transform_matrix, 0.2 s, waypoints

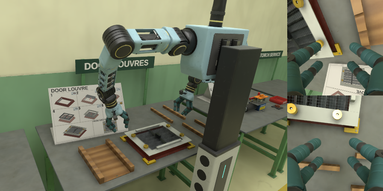R 225 -55 131, 1 37 -93, 100 8 5, 45, tips 19 -30 131, 19 30 131, -19 30 131, -19 -30 131. L 241 379 132, -2 -37 -93, 40 85 -35, 45, tips 19 31 131, 19 -31 131, -19 -30 131, -19 30 131. Base. Camera -606 924 685, 73 -59 -35, -60 -79 9
right matrix: -0.094 0.996 0.011 0.225 0.924 0.083 0.373 -0.055 0.370 0.045 -0.928 0.131; gripper: 0.045; thumb: 0.019 -0.030 0.131; index: 0.019 0.030 0.131; middle: -0.019 0.030 0.131; ring: -0.019 -0.030 0.131
left matrix: -0.916 0.402 -0.020 0.241 0.379 0.846 -0.375 0.379 -0.134 -0.351 -0.927 0.132; gripper: 0.045; thumb: 0.019 0.031 0.131; index: 0.019 -0.031 0.131; middle: -0.019 -0.030 0.131; ring: -0.019 0.030 0.131
base: 0.000 0.000 0.000

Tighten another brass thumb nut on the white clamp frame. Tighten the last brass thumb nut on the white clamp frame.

done
